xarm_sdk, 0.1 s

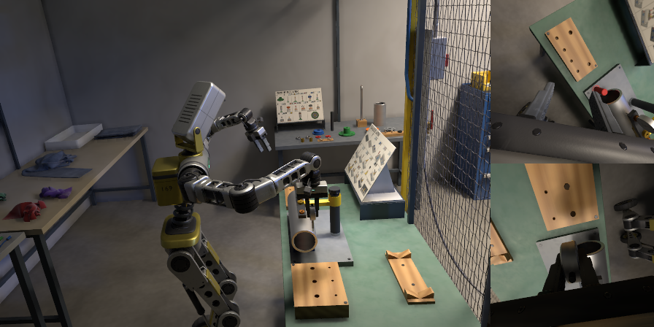R 488 -314 1049, 0 0 -100, -99 14 0, 20. L 392 340 1099, 41 0 -91, 55 -80 25, 56. Base. Camera 202 -1639 1775, 4 94 -35, 99 -8 -10
right.set_servo_cartesian([487.8, -314.4, 1048.8, -180.0, 0.0, -97.8])
right.set_gripper_position(152)
left.set_servo_cartesian([392.2, 339.5, 1099.2, 164.9, -18.9, 39.6])
left.set_gripper_position(432)
base.move(0.0, 0.0, 0.0)

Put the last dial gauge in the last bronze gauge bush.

right.set_servo_cartesian([482.7, -267.4, 1073.3, -180.1, 0.2, -97.8])
right.set_gripper_position(67)
left.set_servo_cartesian([392.0, 339.8, 1099.3, 164.8, -18.9, 39.6])
base.move(0.1, 0.0, 0.0)
